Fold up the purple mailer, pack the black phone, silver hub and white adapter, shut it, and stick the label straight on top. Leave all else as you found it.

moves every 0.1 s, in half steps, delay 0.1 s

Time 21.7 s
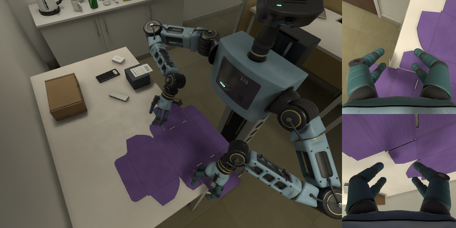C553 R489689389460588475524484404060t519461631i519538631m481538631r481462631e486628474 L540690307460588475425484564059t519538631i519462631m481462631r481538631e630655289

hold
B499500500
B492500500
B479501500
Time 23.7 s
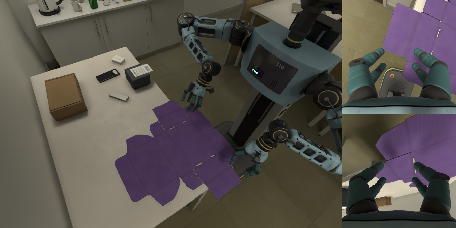C553 R531689411460588475525484404060t519461631i519538631m481538631r481462631e527628495 L582690329460588475424484563059t519538631i519462631m481462631r481538631e672655312

hold
hold
hold
R504498495502498499500 L496498498501502502500
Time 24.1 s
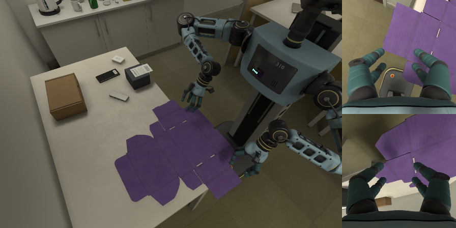C553 R531689411460588475525484404060t519461631i519538631m481538631r481462631e527628495 L582690329460588475424484563059t519538631i519462631m481462631r481538631e672655312

R512500456513488488500 L465496484511510512500e502514509
R520500410525476473500 L426494466524520522500e498518511
R529502373534466462500 L399492449533526530500e490522510
R535500353536462458500 L384490440538530537500e476522505
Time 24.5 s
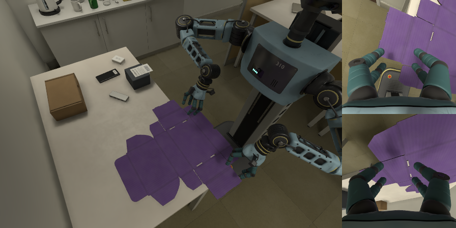C553 R533689400472594482533491406060t519461631i519538631m481538631r481462631e523627481 L573690325452587487432472567059t519538631i519462631m481462631r481538631e672657313

R539498350537460457500 L381488439540530540500
R538496358534462459500 L380484441539530541500
R531496399524472469500 L380484441539530541500
R519498443 L377486440539530541500
